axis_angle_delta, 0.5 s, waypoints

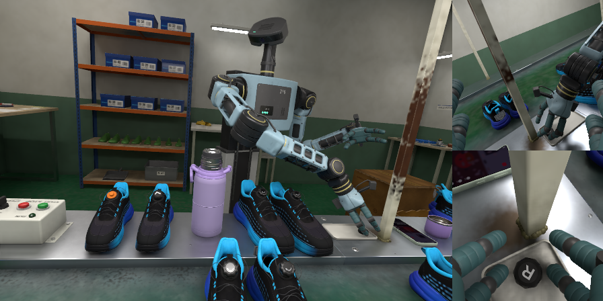R 560 71 34, 51 42 -75, 64 -77 0, 38, tips 19 -27 131, 19 27 132, -19 26 131, -19 -27 131. L 405 231 285, 62 -78 -6, -75 -58 -33, 112, tips 19 66 131, 19 -66 131, -19 -66 131, -19 66 131. Base. Camera 902 -726 399, -82 53 -21, 52 85 9

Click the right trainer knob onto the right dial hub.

right position: 0.0 0.1 -0.4; rotation: -0.34 -0.84 -0.43 0.1; gripper: 2.5; thumb: 0.0 0.5 0.0; index: 0.0 -0.7 0.0; middle: 0.0 -0.6 0.0; ring: 0.0 0.6 0.0
left position: 0.0 0.0 0.0
base: 0.0 0.0 0.0
